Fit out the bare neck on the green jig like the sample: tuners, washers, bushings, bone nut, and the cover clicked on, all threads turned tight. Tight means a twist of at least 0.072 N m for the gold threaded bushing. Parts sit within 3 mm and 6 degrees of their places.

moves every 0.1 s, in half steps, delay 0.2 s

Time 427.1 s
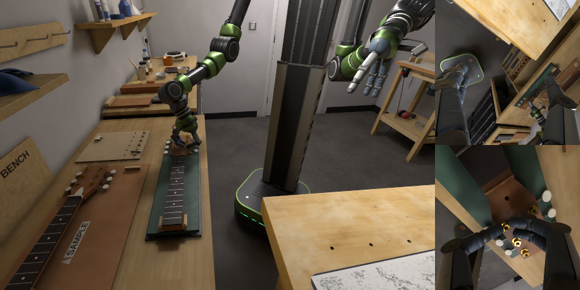C534 R465627434485599502402485513011t500485630i512511629m488515632e507542501 L601553393477596483423471443126t500575645i512426647m488426647e631561478

R512496505502340498500i500502501
R510496507502340498500
R509498509502340500500
R507498510502338500500
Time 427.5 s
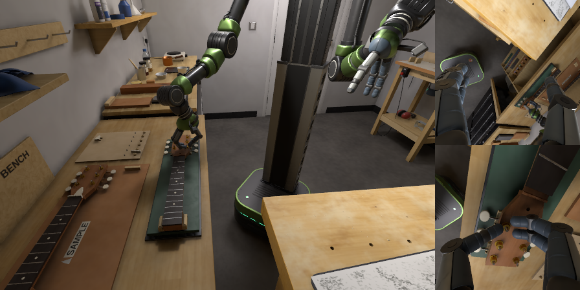C534 R467627434488599491420485441011t500485630i512513630m488514631e505538495 L601553393477596483423471443126t500575645i512426647m488426647e631561479

R505498512502338500500
R503496512502338500500
R501498512502340500500
R499498512502340502500
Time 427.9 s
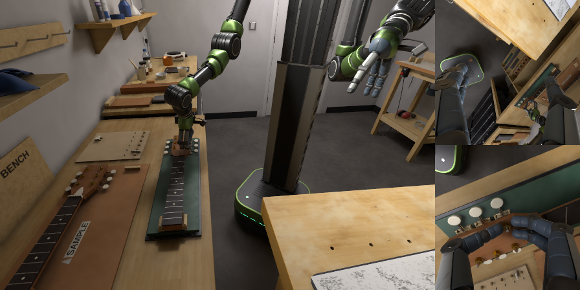C534 R467627434499599485495485401012t500485630i512514630m488514631e509539494 L601553393477596483423471443126t500575645i512426647m488426647e631561479

R495498512500340502500
R495498512500338502500
R493498510500338502500
R494498508500338502500
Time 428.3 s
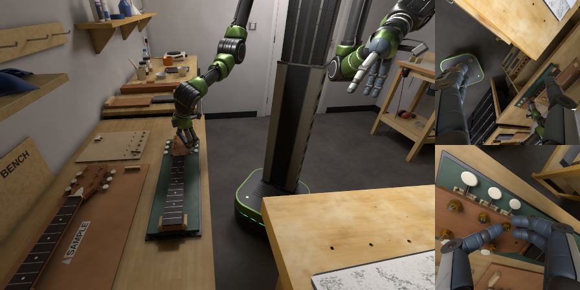C534 R467627436512599491579485441012t500485630i512514630m488514631e517547503 L601553393477596483423471443126t500575645i512426647m488426647e631561478

R492498505500340504500
R490498501500344504500
R490500499498360504500
R490502499498382504500
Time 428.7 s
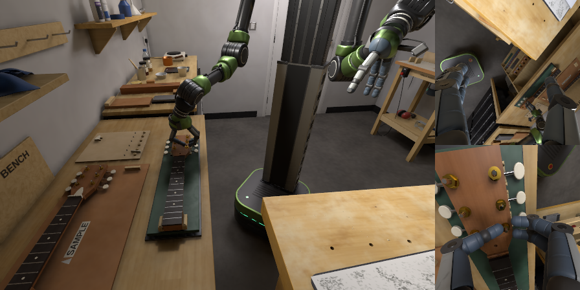C534 R467627437515599502598484513012t500485630i512514630m488514631e519551509 L601553393477596483423471443126t500575645i512426647m488426647e631561478

R492504499498418502500t500505500i500495500m500495500
R496502502498452502500
R500502502t500505500i500495500m500495500
R500500502500494500500t500505500i500495500m500499500
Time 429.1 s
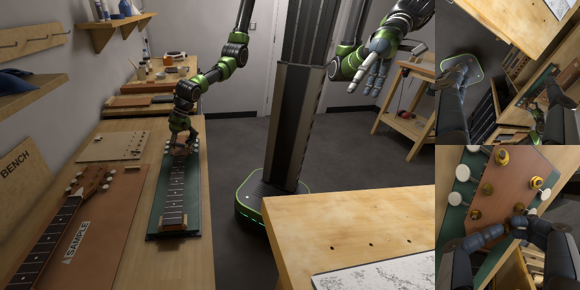C534 R465627436510599510572486567007t500487630i512512631m488512631e520553513 L601553393477596483423471443126t500575645i512426647m488426647e631561478

R502500504500516500500t500500499i500495500
R504500504500544500500t500502498i500500499m500497498
R506500506500578500500t500504497i500499498m500495497
R508500504500610500500
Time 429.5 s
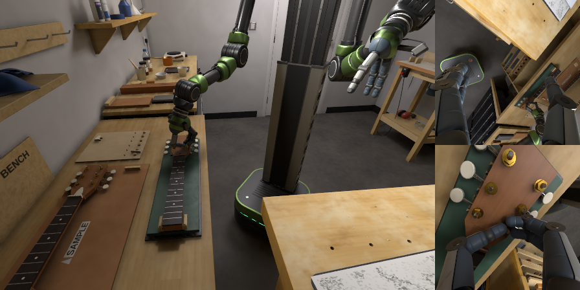C534 R465627436510599510571486569001t500490630i512506631m488511631e520553514 L601553393477596483423471443126t500575645i512426647m488426647e631561478

R508500504500632500500
R508498502500644500500t500505498
R508498501500650502500t500505497m500494497
R508498499502652502500t500506497i500499500
